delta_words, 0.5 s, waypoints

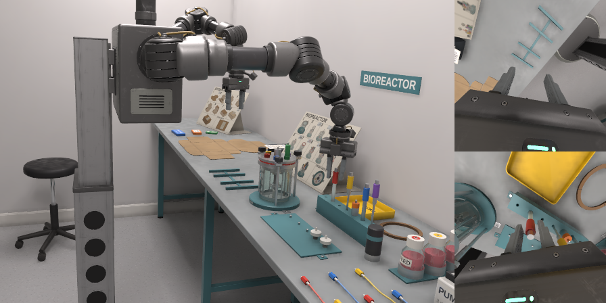R 379 402 1368, 0 100 0, 89 0 -46, 30. L 43 245 1784, 0 100 0, -76 0 -65, 60. Base. Camera 552, 1 24 97, 100 -5 0

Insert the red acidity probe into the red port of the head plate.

R right 0 tipaway 0 close 22 L right 1 B500500500
